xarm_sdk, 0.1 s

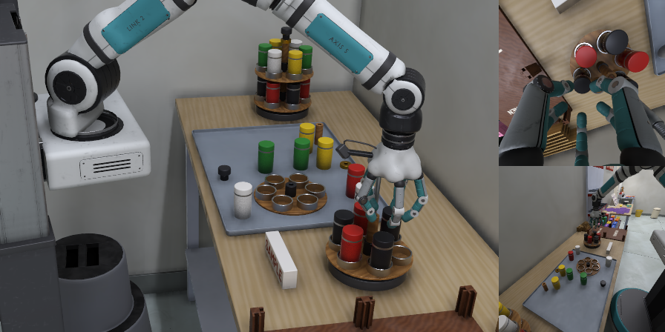R 570 -349 178, 1 2 -100, 100 -1 1, 52, tips 0 -34 147, 32 -10 147, 20 28 146, -20 27 147, -32 -10 146. Base. Camera -131 -1327 873, 34 82 -46, 93 -37 3
arm.set_servo_cartesian([569.8, -349.3, 178.5, 179.2, -0.9, 89.6])
arm.set_gripper_position(277)
arm.move_thumb(0.0, -33.6, 146.6)
arm.move_index(32.1, -10.2, 146.9)
arm.move_middle(19.9, 27.6, 146.2)
arm.move_ring(-20.0, 27.3, 146.5)
arm.move_little(-31.8, -10.1, 146.1)
base.move(0.0, 0.0, 0.0)

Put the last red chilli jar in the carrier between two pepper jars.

arm.set_servo_cartesian([570.9, -346.8, 233.4, 179.3, -1.0, 89.6])
arm.set_gripper_position(279)
arm.move_thumb(0.0, -33.8, 146.7)
arm.move_index(32.0, -10.0, 147.0)
arm.move_middle(19.7, 27.5, 146.3)
arm.move_ring(-19.5, 27.0, 146.7)
arm.move_little(-31.1, -10.2, 146.0)
base.move(-0.1, 0.1, 0.0)
